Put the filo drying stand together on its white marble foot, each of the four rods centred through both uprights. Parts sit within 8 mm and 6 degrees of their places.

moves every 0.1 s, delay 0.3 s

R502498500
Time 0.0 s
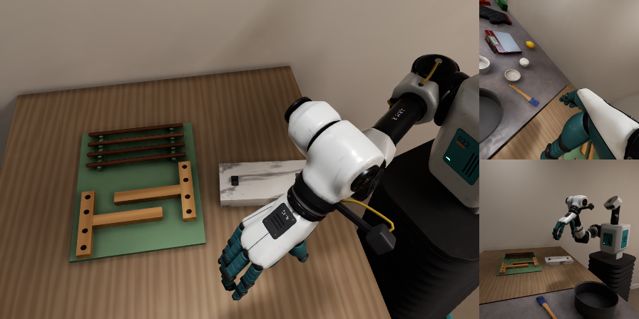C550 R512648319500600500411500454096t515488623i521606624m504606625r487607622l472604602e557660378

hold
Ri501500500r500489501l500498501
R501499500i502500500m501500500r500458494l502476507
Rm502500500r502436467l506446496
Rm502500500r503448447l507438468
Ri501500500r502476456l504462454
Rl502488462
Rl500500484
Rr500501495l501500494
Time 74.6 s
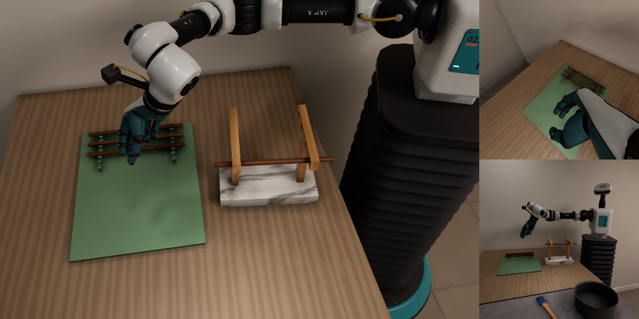C550 R445661390473581448456538581025t515527624i523567625m506567625r490540566l479539559e504625465

hold
hold
hold
hold
hold
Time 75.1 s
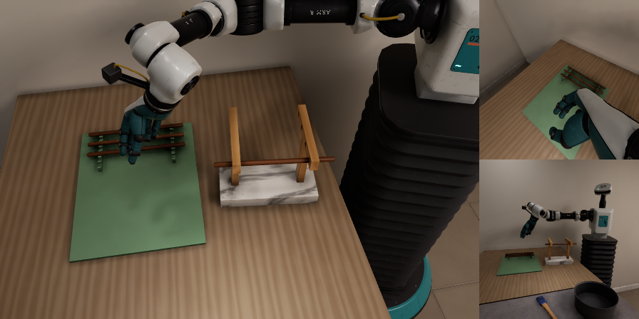C550 R445662390473581447456538581025t515527624i523567625m506567625r490540566l479539559e504626465

R501507509504502499500
R500516520509504497500
R500525530513505496500
R501532538516506495500
R501536544518508494500
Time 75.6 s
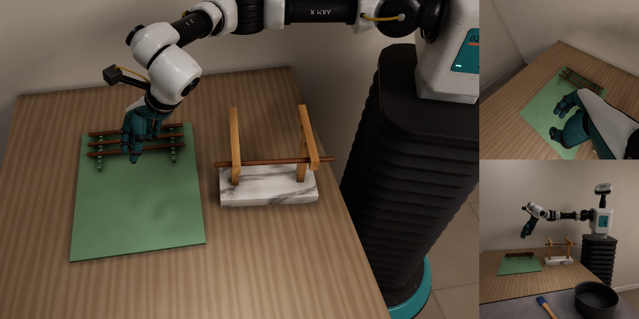C550 R445664393473583451458535584025t515527624i523567625m506567625r490540566l479539559e504625465

R502538547519508494500
R503539549518508494500
R504537550517508494500
R505537551517507495500
R506537550516506495500
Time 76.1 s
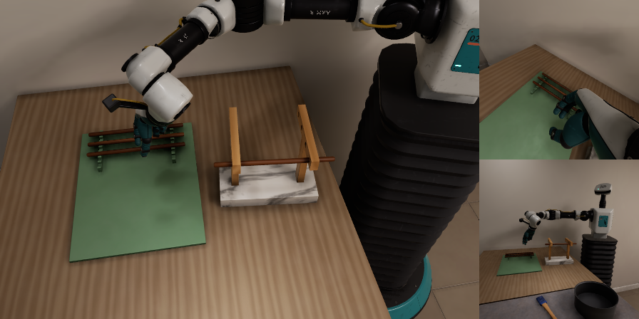C550 R445684415478596482472511595025t515527624i523567625m506567625r490540566l479539559e504623466

R506534546514505496500
R506532540512505497500
R505528526508504498500
R503522511
R503512503501500500500
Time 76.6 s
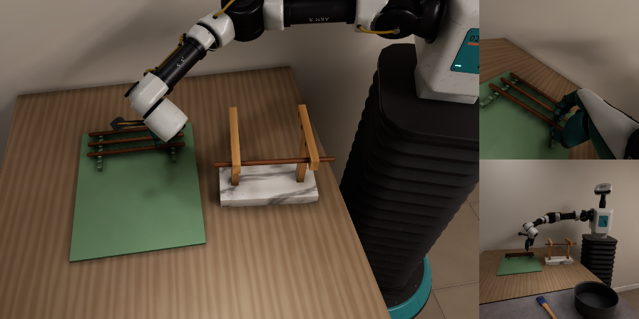C550 R447705442487598512483486598025t515527624i523567625m506567625r490540566l479539559e505630468

hold
hold
hold
hold
hold
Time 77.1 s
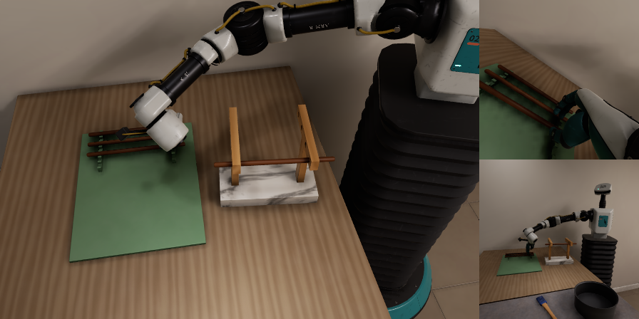C550 R448713447489598517485481597025t515527624i523567625m506567625r490540566l479539559e507640469

hold
R501497500
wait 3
R502507501
R502516501
R502518500
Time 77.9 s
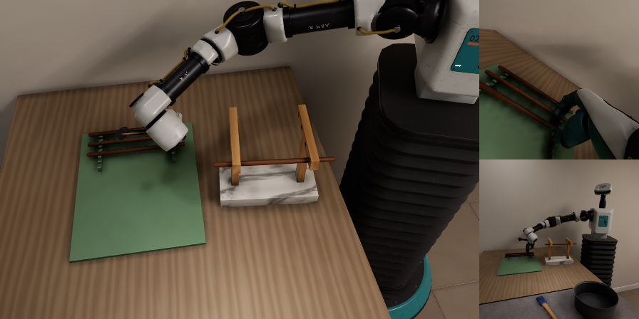C550 R448713447488598517485481597025t515527624i523567625m506567625r490540566l479539559e507640469

R502513500
R502506500
hold
hold
Rt500507500i498495500m498493500
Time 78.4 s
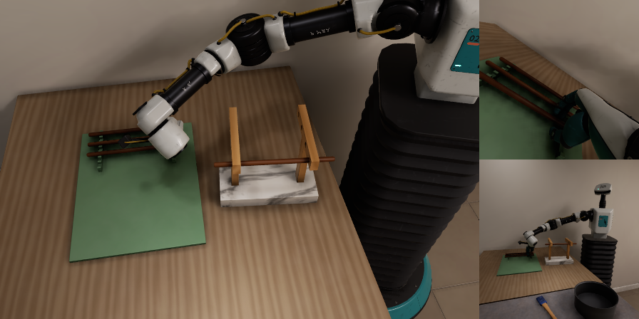C550 R448721447489598517485481597025t515527624i523567625m506567625r490540566l479539559e508647468

Rt501512500m498492499
Rt501513499i499495500m498492498
Rt501511499i499493499m500491497
Rt501511498i500493499m500491497
Rt501516496i499493499
Rt502521493i500492498m500492497
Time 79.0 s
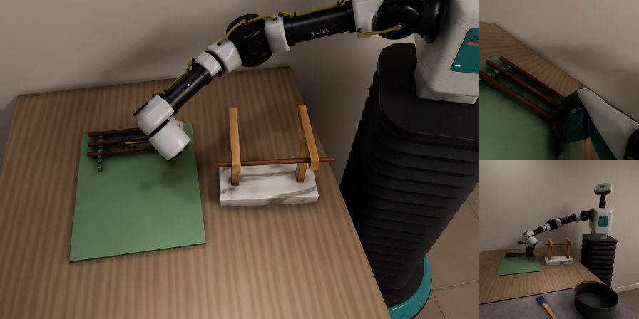C550 R448721447488598517485481597009t516537624i522561625m504560625r490540566l479539559e509648467

Rt501523492i499491498
hold
Rt500523491i499491497
hold
hold
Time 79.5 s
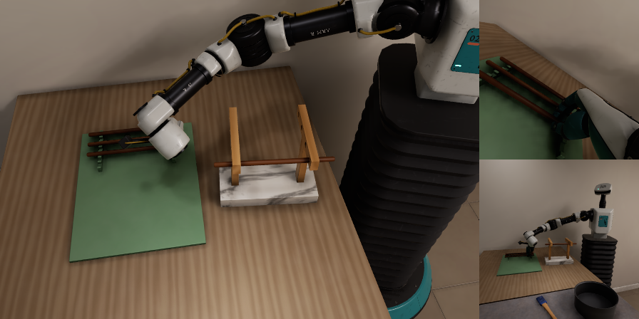C550 R448721447488598517485481597006t516538625i522560626m503559626r490540566l479539559e509648467

hold
R502487500
R502473497
R504461486498499501500
R508456474494498503500
R511455462491497505500
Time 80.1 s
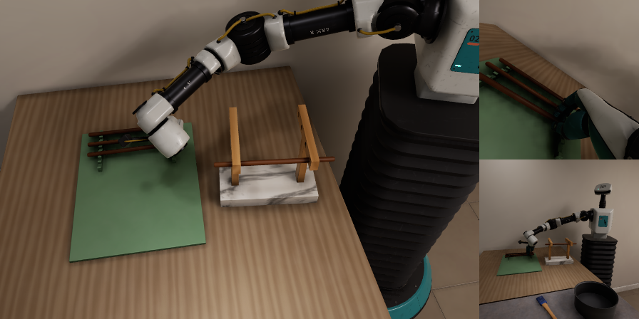C550 R448717447488598517485481597006t515539625i521560626m503560626r490540566l479539559e508646468

R514457454489496505500
R516460451487496506500
R517462452485496508500
R518462453484496509500
R519463454484495508500e501466495
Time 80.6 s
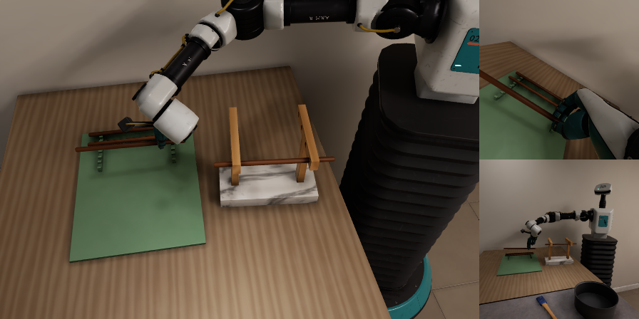C550 R452696428480598502481494598006t515539625i522560626m503560626r490540566l479539559e505628467

R522462455483495508500e501477499
R525460456482495509500e500486502
R528460458480495510500e501494504
R531461460480495511500e501483503
R535466463480495510500
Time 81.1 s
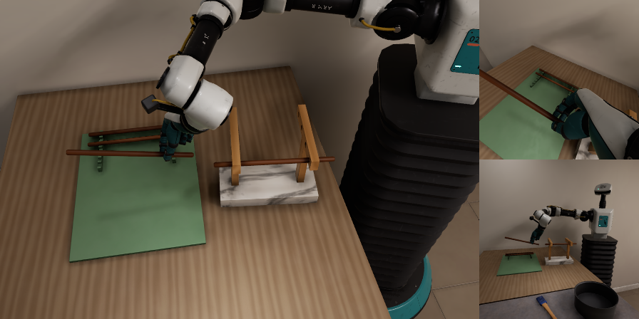C550 R462676402466590472472519594006t515539625i522560626m503560626r490540566l479539559e505614465

R536470466480495509500
R532476473483495507500
R523482481488496505500
R512490489493498502500
hold
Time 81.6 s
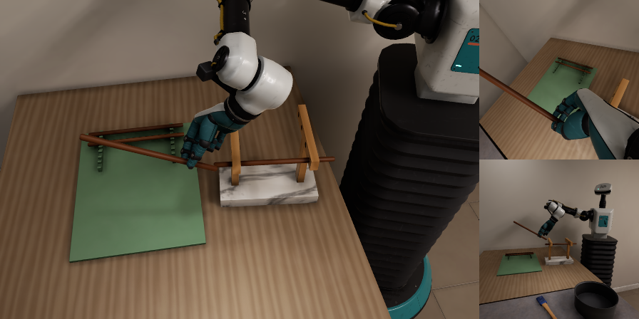C550 R478657382455566440458544579006t515539625i522560626m503560626r490540566l479539559e507600465

hold
hold
hold
hold
R502498498
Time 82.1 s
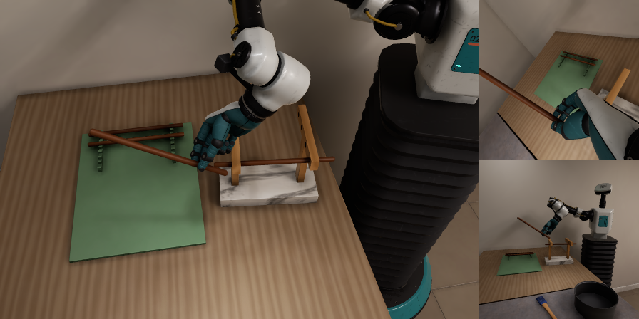C550 R482654378455559433455550574006t515539625i522560626m503560626r490540566l479539559e509595464

R502498497
hold
R502499499
hold
hold
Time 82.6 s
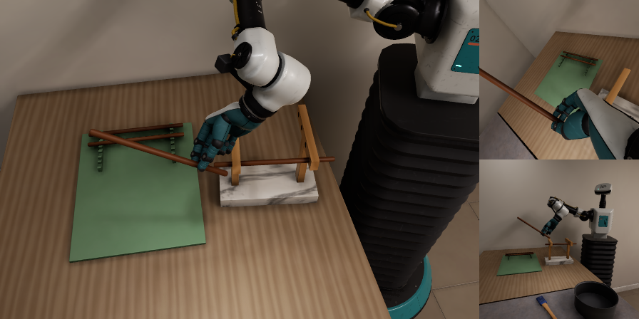C550 R482653377455559433455550574006t515539625i522560626m503560626r490540566l479539559e509593463

B499501500
B497505499
B493511498
B489518497
B485524496
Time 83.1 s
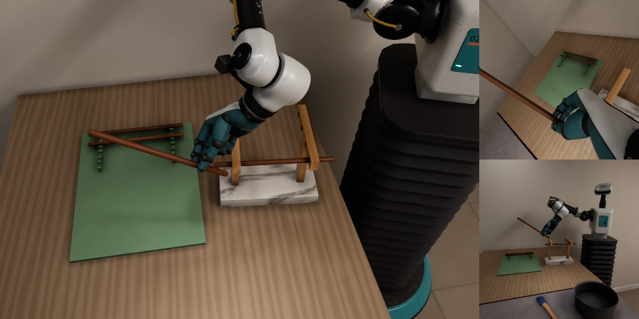C550 R483654377455559433455550574006t515539625i522560626m503560626r490540566l479539559e509593463

B482529495
B479534494
B477538494
B474542493
B472546492
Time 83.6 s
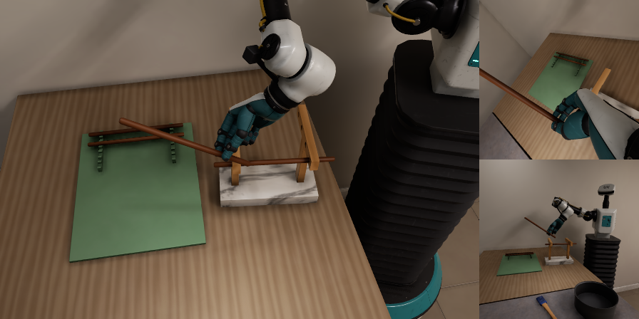C550 R496653385454559434456550575006t515539625i522560626m503560626r490540566l479539559e521593469

B471548492
R504497500500500501500 B470549492
B469550492
B469550491
B470549491
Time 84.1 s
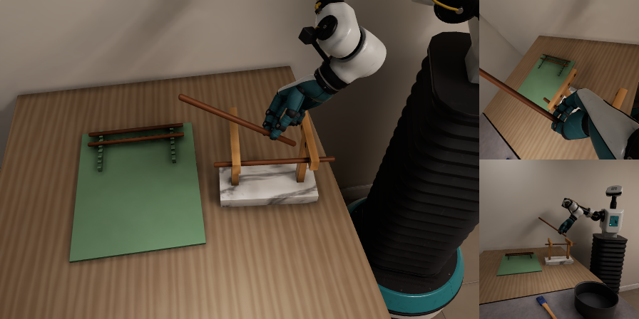C550 R521654399452559435458550576006t515539625i522560626m503560626r490540566l479539559e548593482

B471548492
B473545493
R500499498 B474541493
B477537494
B479533495
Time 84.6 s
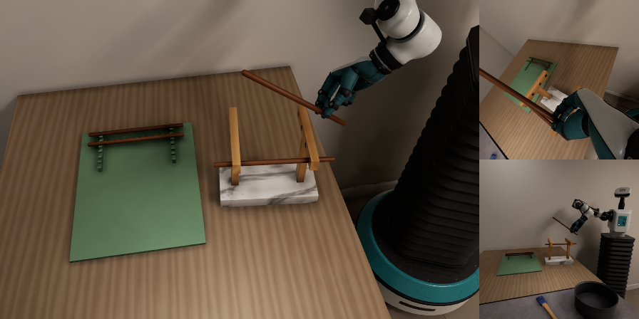C550 R549653414450559437461549577006t515539625i522560626m503560626r490540566l479539559e579593496

B483528495
B486522496
B490516497
B494510498
hold
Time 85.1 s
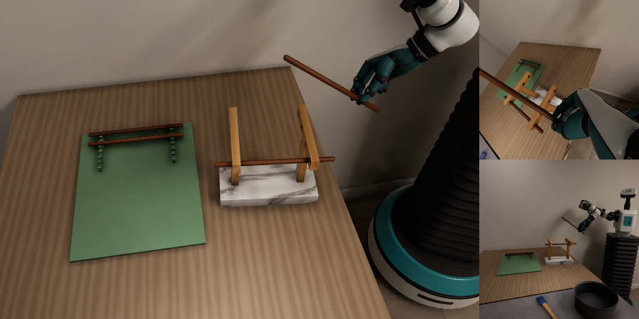C550 R568653424449559438462550578006t515539625i522560626m503560626r490540566l479539559e601594506

hold
hold
hold
hold
hold
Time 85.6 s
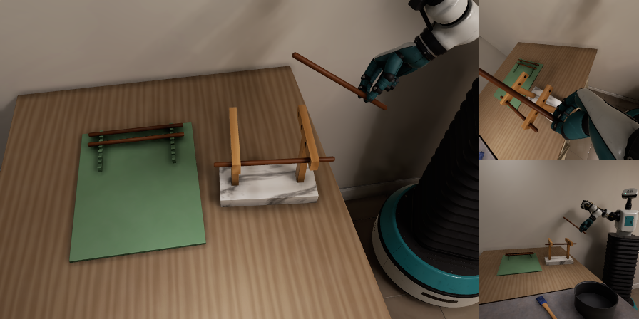C550 R571654425448559438463549579006t515539625i522560626m503560626r490540566l479539559e607594508

hold
hold
hold
hold
hold
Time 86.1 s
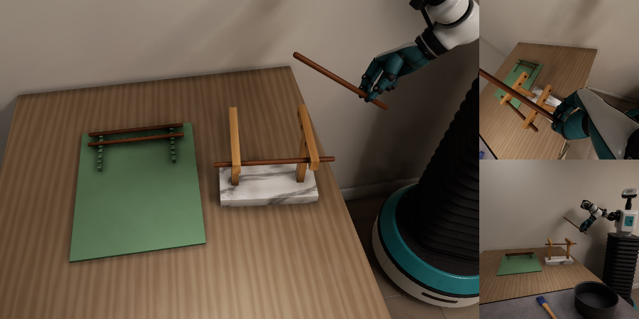C550 R572653425448559438463549579006t515539625i522560626m503560626r490540566l479539559e607593508

hold
R500500501501500500500
R497503505503500501500
R493507508505500501500
R492511510507500500500
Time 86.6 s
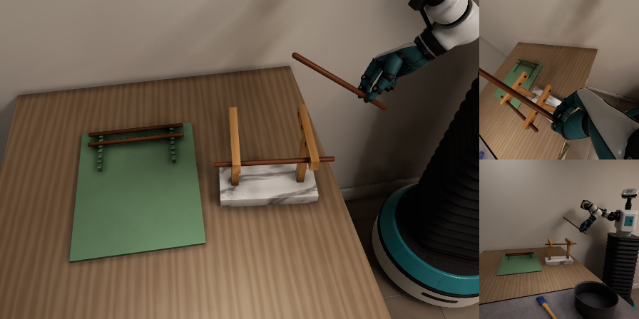C550 R571654425448559438463549579006t515539625i522560626m503560626r490540566l479539559e607593508

R493514511508500499500e492542509
R495516511509500499500
R498517509509500498500
R500515506509500498500e496551500
R503512503507500498500e495566502
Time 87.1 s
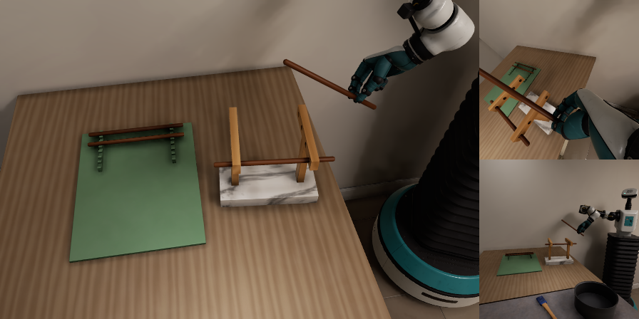C550 R568660431449567445463541583006t515539625i522560626m503560626r490540566l479539559e604606511

R504511500504500498500
R502504500503500500500
R502501499
hold
hold
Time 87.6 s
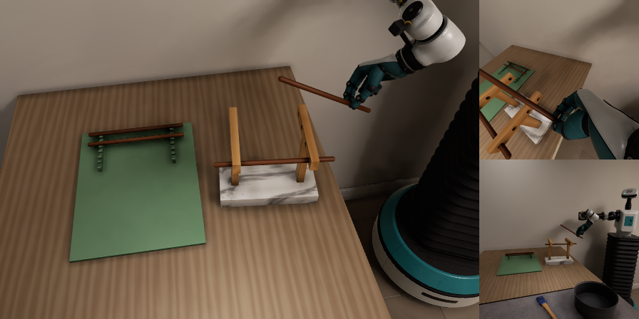C550 R567668434452574453463531588006t515539625i522560626m503560626r490540566l479539559e602625511

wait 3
R501499499
hold
R501498499
hold
hold
R512499494497499495500
R525501489494498490500
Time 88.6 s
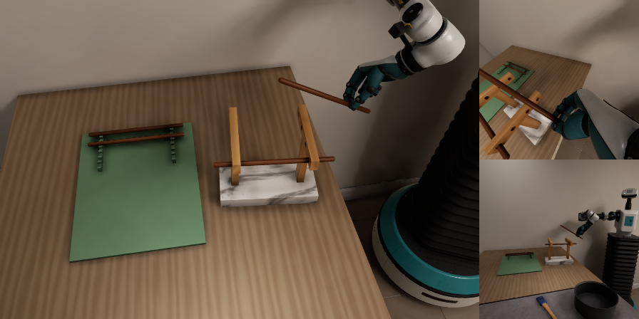C550 R567668434452575454463531588006t515539625i522560626m503560626r490540566l479539559e602627510

R538502483492497486500
R547504479490497483500
R554506477488497481500
R554508477488498481500
R543515477488501481500
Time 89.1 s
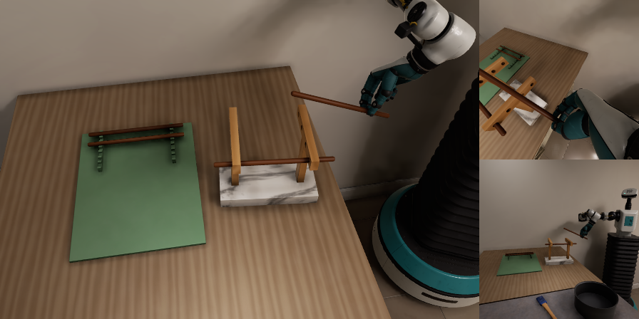C550 R577669430463576447466542584006t515539625i522560626m503560626r490540566l479539559e602629510

R527521479490504481500
R505516485494503487500
R489507493497501494500
R489502498
hold
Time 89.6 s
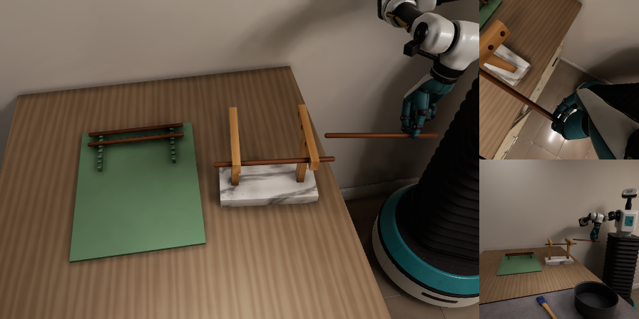C550 R601677417490571430487569572006t515539625i522560626m503560626r490540566l479539559e604642506

R501498499
hold
hold
R500498499500501499500
R498498498500501498500
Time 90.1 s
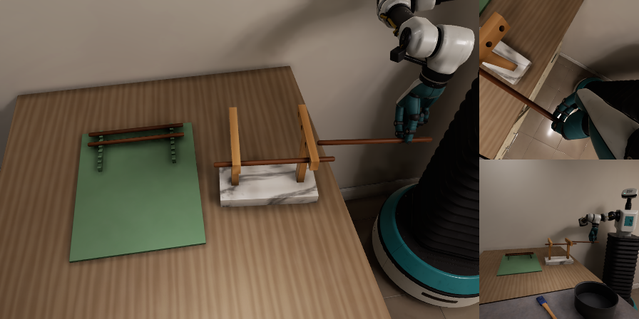C550 R597678416492570429490570571006t515539625i522560626m503560626r490540566l479539559e604642506

R495498498500501498500
R493499499
R490499499
R486498498
R479498498
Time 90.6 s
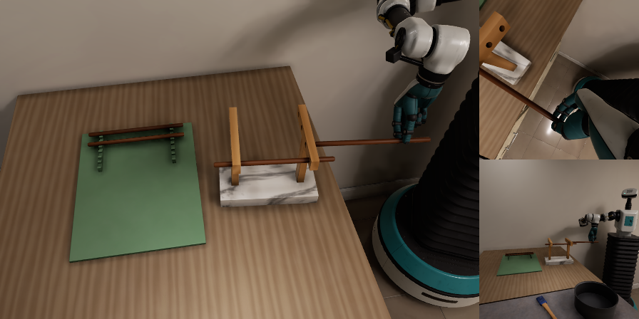C550 R595678416493570429492570571006t515539625i522560626m503560626r490540566l479539559e604642506

R472499498
R465498497
R460498496
R458498497
R459499497
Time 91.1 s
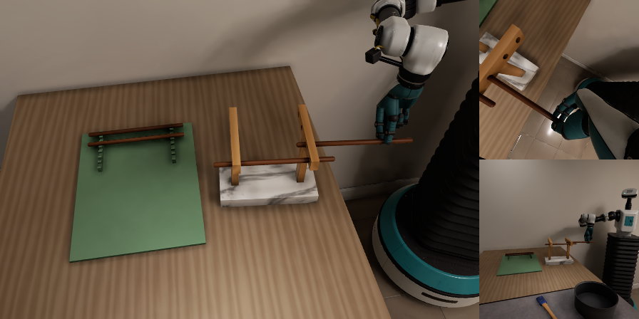C550 R583678415493570429492570571006t515539625i522560626m503560626r490540566l479539559e604643505

R462499497
R466498497
R473498498
R480498499
R487498500
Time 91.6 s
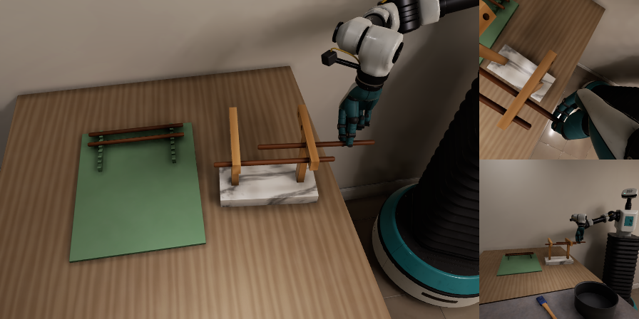C550 R561678414493570429493570571006t515539625i522560626m503560626r490540566l479539559e605648496

R491498500
R491498499
R490498500
R494498500
hold
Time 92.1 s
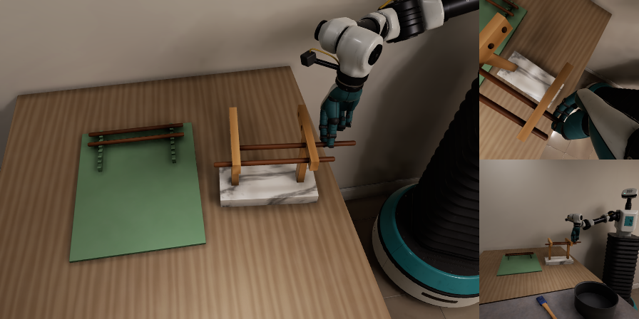C550 R552678413493570429492570571006t515539625i522560626m503560626r490540566l479539559e605648489

hold
hold
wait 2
R502497502
hold
hold
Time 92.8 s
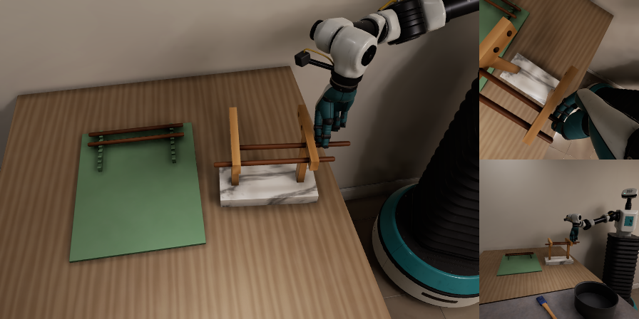C550 R549678413493570429492570571006t515539625i522560626m503560626r490540566l479539559e605647487

hold
R501501500t499503499i500495499m500495498
R501503501t501500500i500499500m500499500
R502502501t500498500i500502500m500502500
R505500501t500498499i499506500m500505500
R513499501t499490499i500511500m500512500
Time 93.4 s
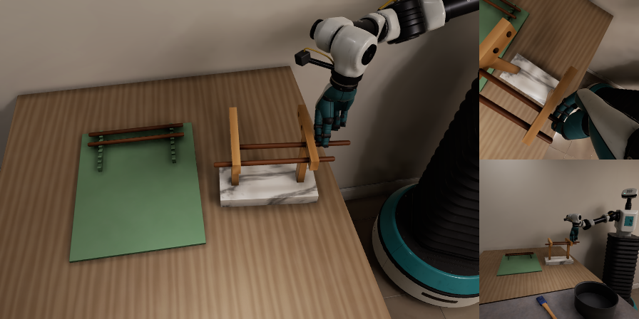C550 R549679413492570429492570571007t515539625i522561626m503560626r490540566l479539559e605647487

R522498501t499489499i501506500m502508500
R534497501t500493499i502502499m502502500
R540496501i502498499m502498500
R538496501t500501500
R531496500m501499500
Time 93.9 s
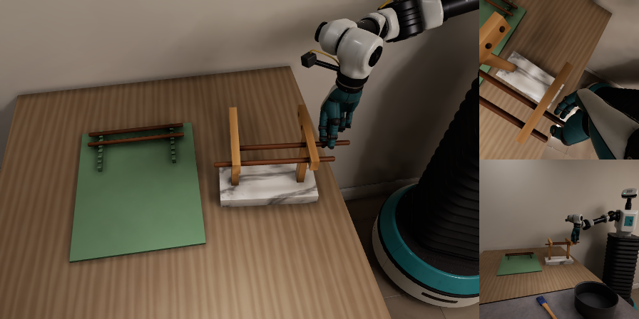C550 R554680414492570429492570571025t515529625i522569626m504569626r490540566l479539559e605648491

R519493496
R507491492
R495492492
R485495495
R479497497
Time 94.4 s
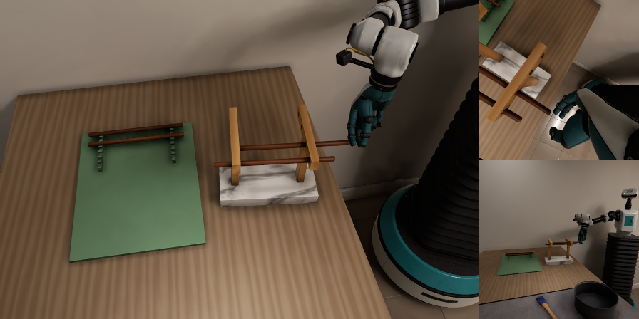C550 R570678414492570429492570571025t515527624i524567625m506567626r490540566l479539559e605647498

R478497498
R481498499
R485498500
R493499500
R499498500
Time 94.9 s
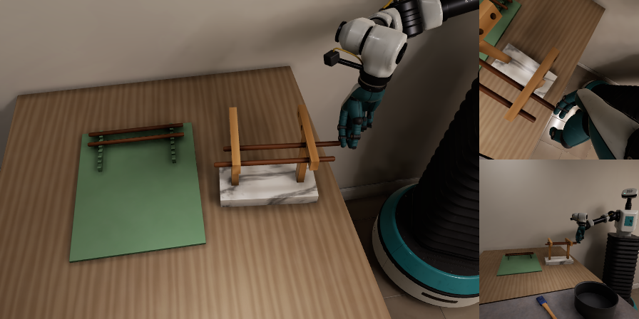C550 R562676411493570429492570571024t515527624i524567625m506566626r490540566l479539559e605649490

hold
hold
R511498501
R519495502
R513482504499502501500
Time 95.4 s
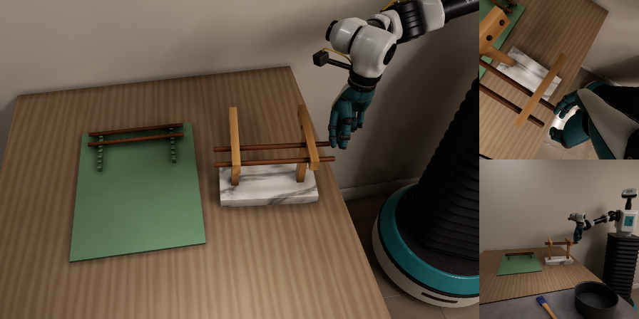C550 R558676410493570429492570571024t515527624i524567625m506566626r490540566l479539559e605649488

R500469506498504502500
R478468506496505503500
R461475505494506504500
R456482505494506505500
R459486506495505505500
